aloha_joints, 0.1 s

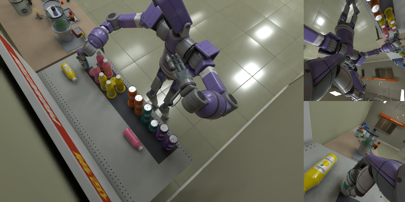R joints 57 58 -52 93 32 -102 119, 471 -450 83, 17 -1 -99, -7 -100 0, 50, tips 15 13 125, 21 78 126, 3 79 125, -13 72 122. L joints 117 66 -67 89 0 97 -19, 288 181 606, -13 -93 35, 59 21 78, 77, tips 15 -1 125, 21 -92 125, 4 -93 126, -12 -93 122. Torso joints 532. Base. Camera 691 473 1214, -32 -28 -90, -76 65 7
[2.046, 1.147, -1.171, 1.553, -0.002, 1.693, -0.336, 0.80, 0.015, -0.001, 0.125, 0.021, -0.092, 0.125, 0.004, -0.093, 0.126, -0.012, -0.093, 0.122, 0.997, 1.020, -0.903, 1.615, 0.566, -1.780, 2.081, 0.52, 0.015, 0.013, 0.125, 0.021, 0.078, 0.126, 0.003, 0.079, 0.125, -0.013, 0.072, 0.122, 0.532, 0.000, 0.000, 0.000]

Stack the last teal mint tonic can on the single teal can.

[2.044, 1.146, -1.172, 1.552, -0.003, 1.694, -0.338, 0.80, 0.015, -0.001, 0.125, 0.021, -0.092, 0.125, 0.004, -0.093, 0.126, -0.012, -0.093, 0.122, 1.016, 1.027, -0.890, 1.630, 0.577, -1.809, 2.064, 0.37, 0.017, 0.043, 0.118, 0.020, 0.060, 0.122, 0.004, 0.068, 0.123, -0.013, 0.072, 0.122, 0.532, 0.000, 0.000, 0.000]
